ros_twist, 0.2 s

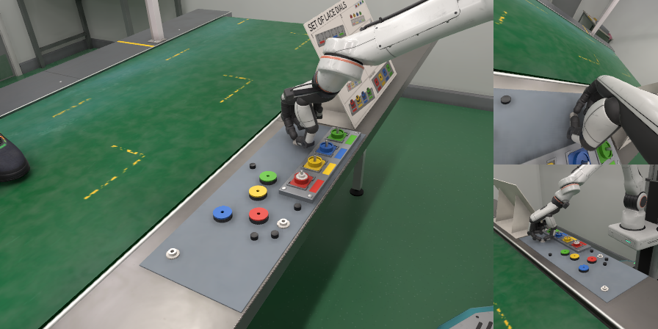R 718 69 4, 3 -1 -100, 89 -45 3, 0, tips 24 50 155, 26 80 157, 9 62 105, -14 57 93, -30 56 84. Camera 183 839 551, 57 -61 -55, -76 -65 -6

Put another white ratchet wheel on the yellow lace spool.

twist: {linear: {x: 0.000, y: 0.000, z: 0.000}, angular: {x: 0.00, y: 0.00, z: 0.00}}
gripper: {position: 0.000}
thumb: {thumb_x: 0.000, thumb_y: 0.008, thumb_z: 0.002}
index: {index_x: 0.001, index_y: -0.006, index_z: 0.001}
middle: {middle_x: 0.000, middle_y: 0.000, middle_z: -0.013}
ring: {ring_x: 0.000, ring_y: -0.005, ring_z: -0.005}
little: {little_x: 0.000, little_y: 0.000, little_z: -0.012}
